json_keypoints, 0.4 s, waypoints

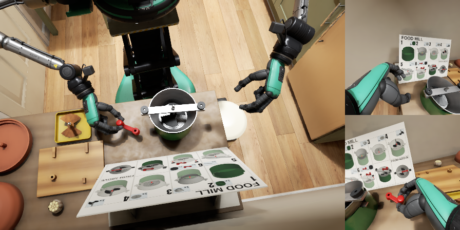R 448 -165 60, 32 70 -64, 91 -41 1, 15, tips 15 31 124, 24 61 125, 6 62 125, -10 41 58, -21 40 53. L 503 216 188, -2 -71 -70, -100 4 0, 44, tips 15 -17 124, 23 -76 125, 6 -76 125, -10 -40 66, -21 -39 60. Base. Camera 736 -51 800, -35 9 -93, 24 97 0
{"right": {"points": [409.3, -248.9, 136.2, 431.8, -157.7, 59.6, 463.6, -171.9, 59.9], "thumb": [15.3, 31.5, 123.6], "index": [23.6, 60.7, 124.8], "middle": [6.4, 61.7, 125.3], "ring": [-9.8, 40.9, 57.9], "little": [-21.3, 39.7, 52.7]}, "left": {"points": [505.6, 301.1, 271.9, 470.8, 216.8, 187.6, 534.7, 214.5, 187.8], "thumb": [15.2, -17.3, 124.3], "index": [23.5, -76.0, 125.2], "middle": [5.9, -76.4, 124.9], "ring": [-9.6, -40.1, 65.8], "little": [-21.1, -39.4, 59.7]}, "base": [0.0, 0.0, 0.000]}

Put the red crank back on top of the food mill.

{"right": {"points": [409.4, -249.0, 143.5, 438.4, -160.6, 67.0, 457.0, -168.9, 67.2], "thumb": [17.1, 50.4, 117.0], "index": [21.7, 51.8, 121.9], "middle": [5.9, 51.6, 121.1], "ring": [-9.8, 41.9, 55.9], "little": [-21.3, 40.7, 51.7]}, "left": {"points": [505.7, 301.0, 271.8, 471.1, 216.8, 187.5, 534.7, 214.5, 187.6], "thumb": [15.7, -17.5, 124.6], "index": [23.5, -76.0, 125.1], "middle": [5.9, -76.4, 124.8], "ring": [-9.6, -40.1, 65.7], "little": [-20.7, -39.5, 59.0]}, "base": [-0.1, 0.0, 0.000]}
